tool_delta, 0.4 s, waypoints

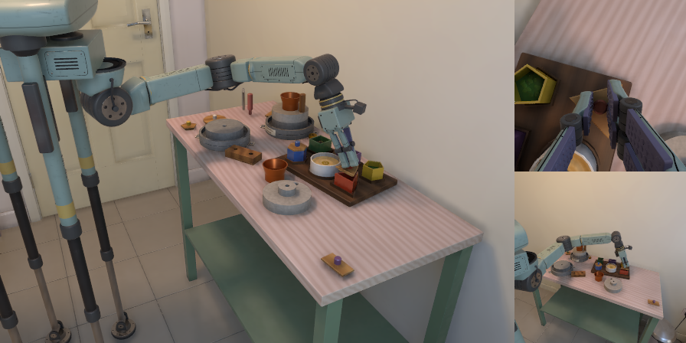R 249 538 1054, 35 90 -28, -61 -1 -79, 14. Base. Camera 650, 0 48 88, 100 0 0

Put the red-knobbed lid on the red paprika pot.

R497498503501499499491 B500500500
